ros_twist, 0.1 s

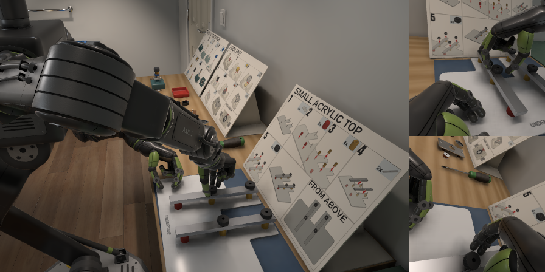R 436 -205 63, 1 0 -100, 61 79 1, 32, tips 15 24 124, 23 70 125, 7 71 125, -10 40 66, -21 39 59. L 330 -122 28, 0 -71 -70, -100 1 -1, 20, tips 15 -29 124, 24 -64 125, 6 -64 125, -10 -40 67, -21 -39 60. Base. Camera 278 -810 544, 20 86 -47, 97 -22 0

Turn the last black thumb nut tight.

right_twist: {linear: {x: 0.000, y: 0.000, z: 0.000}, angular: {x: 0.00, y: -0.01, z: 0.63}}
right_gripper: {position: 0.031}
right_thumb: {thumb_x: 0.000, thumb_y: 0.000, thumb_z: 0.000}
right_index: {index_x: 0.000, index_y: 0.000, index_z: 0.000}
right_middle: {middle_x: 0.000, middle_y: 0.000, middle_z: 0.000}
right_ring: {ring_x: 0.000, ring_y: 0.000, ring_z: 0.000}
right_little: {little_x: 0.000, little_y: 0.000, little_z: 0.000}
left_twist: {linear: {x: 0.000, y: 0.000, z: 0.000}, angular: {x: 0.00, y: 0.00, z: 0.00}}
left_gripper: {position: 0.022}
left_thumb: {thumb_x: 0.000, thumb_y: 0.000, thumb_z: 0.000}
left_index: {index_x: 0.000, index_y: 0.000, index_z: 0.000}
left_middle: {middle_x: 0.000, middle_y: 0.000, middle_z: 0.000}
left_ring: {ring_x: 0.000, ring_y: 0.000, ring_z: 0.000}
left_little: {little_x: 0.000, little_y: 0.000, little_z: 0.000}
cmd_vel: {linear: {x: 0.000, y: 0.000}, angular: {z: 0.00}}
